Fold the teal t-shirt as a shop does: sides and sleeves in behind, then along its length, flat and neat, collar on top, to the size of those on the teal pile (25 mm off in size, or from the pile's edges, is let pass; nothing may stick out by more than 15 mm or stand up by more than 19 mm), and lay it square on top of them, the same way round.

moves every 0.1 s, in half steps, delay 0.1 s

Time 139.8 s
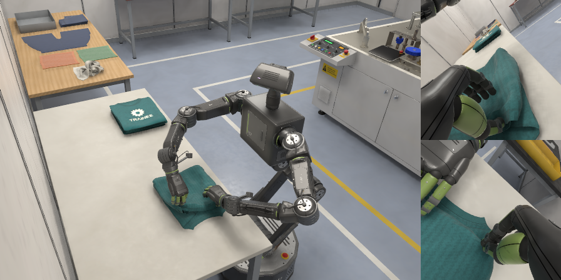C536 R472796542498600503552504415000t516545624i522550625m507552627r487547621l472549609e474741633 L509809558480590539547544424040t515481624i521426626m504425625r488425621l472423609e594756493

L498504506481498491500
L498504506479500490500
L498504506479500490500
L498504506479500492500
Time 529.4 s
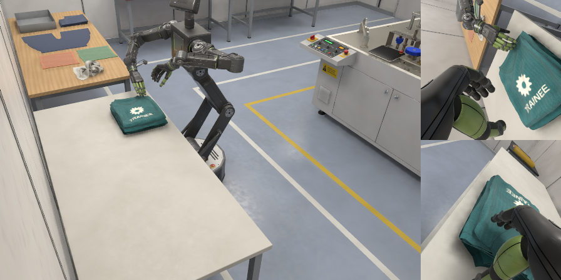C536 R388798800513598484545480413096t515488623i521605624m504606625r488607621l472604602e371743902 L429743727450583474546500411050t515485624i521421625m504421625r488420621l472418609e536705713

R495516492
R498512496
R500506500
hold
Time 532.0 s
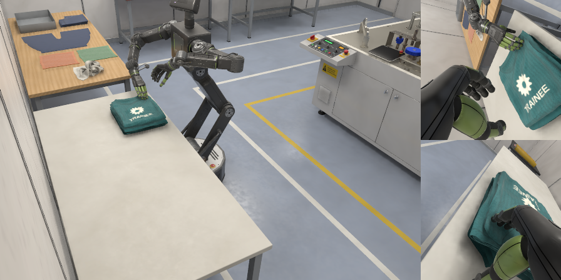C536 R392805801513598484545480413096t515488623i521606624m504607626r488607621l472604602e372746901 L429743727450583474546500411050t515485624i521421625m504421625r488420621l472418609e536705713

R507498508m501500499
R504498506
R504498504
hold
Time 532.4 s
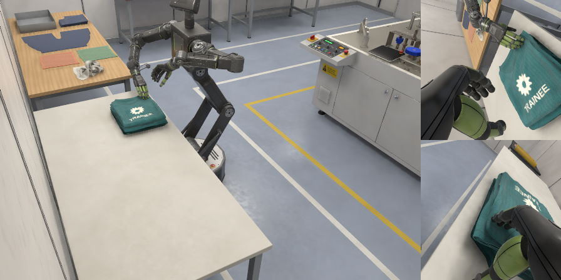C536 R393805802513598484545480413096t515488623i521606624m504607625r488607621l472604602e372746903 L429743727450583474546500411050t515485624i521421625m504421625r488420621l472418609e536705713

hold
Rm499500500
hold
hold
Ri500501499
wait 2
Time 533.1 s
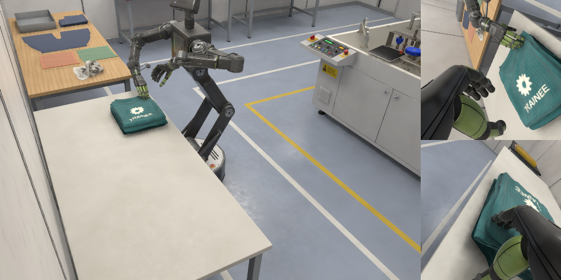C536 R393805802513598484545480413096t515488623i521605624m504607625r488607621l472604602e372746903 L429743727450582474546500411050t515485624i521421625m504421625r488420621l472418609e536705713

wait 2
Ri501505498
hold
Ri501506498
hold
Ri500505498
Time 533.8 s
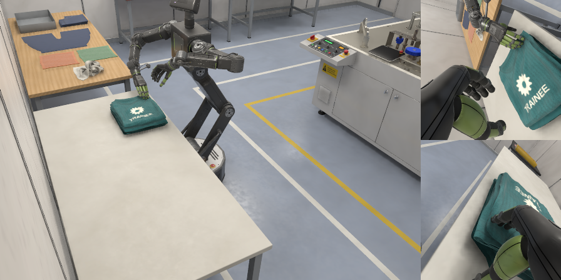C536 R393805802513598484545480413096t515488623i521605625m504607625r488607621l472604602e372746903 L429743727450582474546500411050t515485624i521421625m504421625r488420621l472418609e536705713

Ri499500500
Ri500498500
Ri500498500
Ri500499500
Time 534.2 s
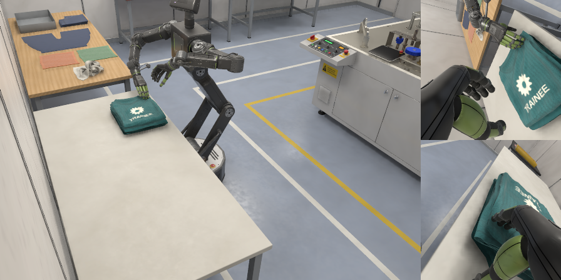C536 R393805802513598484545480413096t515488623i521606624m504607625r488607621l472604602e372746903 L429743727450582474546500411050t515485624i521421625m504421625r488420621l472418609e536705713

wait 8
R502496504
R504492504
R502488504
R502484504
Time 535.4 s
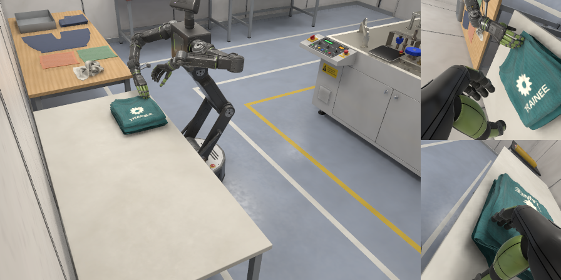C536 R394804802513598484546480413096t515488623i521606624m504607625r488607621l472604602e372745903 L429743727450583474546500411050t515485624i521421625m504421625r488420621l472418609e536705713

R500482502
R500480502
R498480504
R496482504
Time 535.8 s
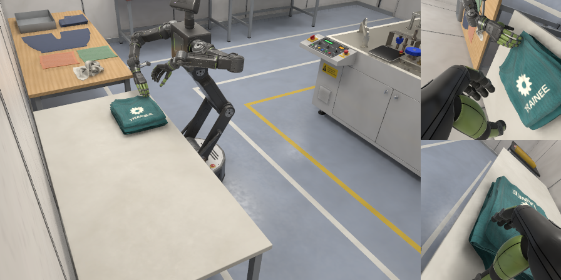C536 R394801802513598484546480413096t515488623i521606624m504607625r488607621l472604602e372744903 L429743727450582474546500411050t515485624i521421625m504421625r488420621l472418609e536705713

R496484504
R496484504
R496482504
R494482504
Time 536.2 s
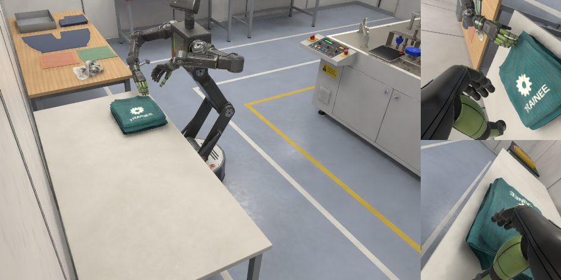C536 R393797803513598484545480413096t515488623i521606624m504607625r488607621l472604602e371742904 L429743727450583474546500411050t515485624i521421625m504421625r488420621l472418609e536705713

R496486504
R498490504
R498494502
hold
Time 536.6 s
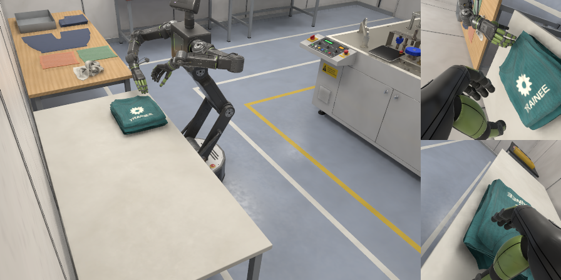C536 R392795803513598484546480413096t515488623i521606624m504607625r488607621l472604602e371741905 L429743727450582474546500411050t515485624i521421625m504421625r488420621l472418609e536705713

hold
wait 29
R512496503
R524492502496502498500
R538488499492502497500
